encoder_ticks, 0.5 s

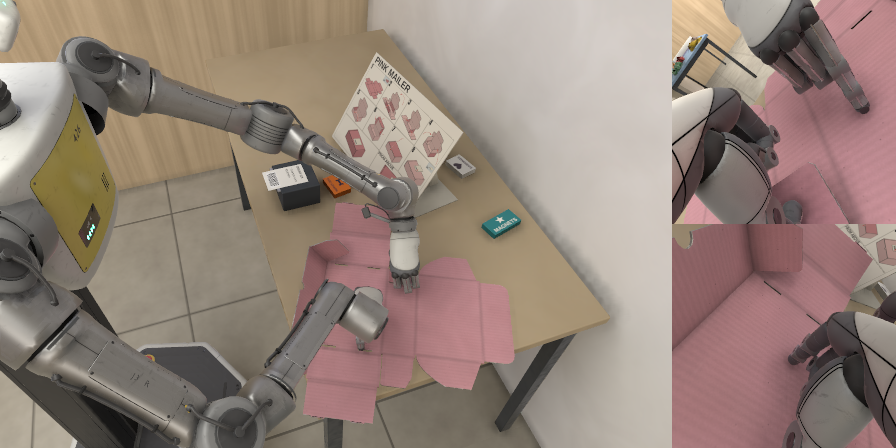R joints 44 28 -63 85 67 -47 -26, 607 -9 813, 1 1 -100, 19 98 2, 73, tips 9 -10 132, 16 112 134, 7 47 80, -11 43 72. L joints 52 24 -53 58 93 -55 -76, 715 73 832, 17 -9 -98, 9 99 -8, 11, tips 14 -19 122, 22 -45 69, 7 -47 80, -11 -43 72. Torso joints 840. Base. Camera 519 -635 1884, 3 66 -75, 100 -4 0
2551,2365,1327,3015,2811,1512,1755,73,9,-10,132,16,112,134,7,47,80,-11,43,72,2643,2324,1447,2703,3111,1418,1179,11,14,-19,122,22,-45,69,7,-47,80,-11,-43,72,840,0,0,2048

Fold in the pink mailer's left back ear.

2548,2354,1317,2987,2822,1513,1735,59,10,-6,133,20,98,138,7,47,80,-11,43,72,2645,2316,1450,2687,3115,1414,1166,10,14,-19,122,22,-45,69,7,-47,80,-11,-43,72,839,0,0,2048
